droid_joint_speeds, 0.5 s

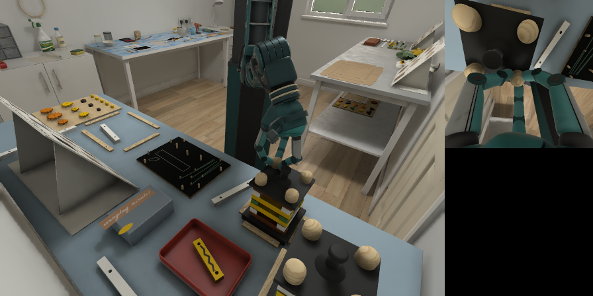R joints -12 6 115 20 -86 152, 435 116 149, 0 0 -100, -71 -70 0, 19, tips 0 -20 151, 13 8 149, -16 9 151. Torso joints 798. Base. Camera 900 75 501, -80 -17 -58, -23 97 3

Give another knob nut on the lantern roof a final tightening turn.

[0.00, 0.00, 0.00, 0.00, 0.00, -0.01, 0.86, 0.000, -0.053, 0.030, 0.057, 0.032, 0.042, -0.067, 0.037, 0.050, 0.000, 0.000, 0.000, 0.000]
